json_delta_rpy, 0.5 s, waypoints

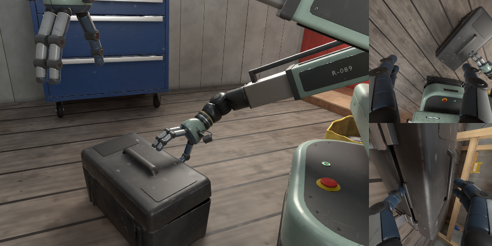R 636 -40 186, 46 71 -54, 25 48 84, 97, tips 0 -59 146, 12 54 147, -12 55 147. L 664 267 512, 0 0 -100, 14 -99 0, 126, tips 0 75 145, 12 -74 147, -12 -74 147. Camera 300 659 613, 35 -86 -38, -92 -38 3

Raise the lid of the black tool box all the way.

{"right": {"position": {"x": 16.1, "y": 30.9, "z": 61.0}, "rotation": {"roll": -11.3, "pitch": 5.8, "yaw": -0.5}, "grip": 0.57, "thumb": {"thumb_x": 0.0, "thumb_y": 16.5, "thumb_z": 0.4}, "index": {"index_x": 0.0, "index_y": -10.6, "index_z": 0.2}, "middle": {"middle_x": 0.0, "middle_y": -10.3, "middle_z": 0.1}}, "left": {"position": {"x": -0.2, "y": 0.1, "z": 0.0}}}
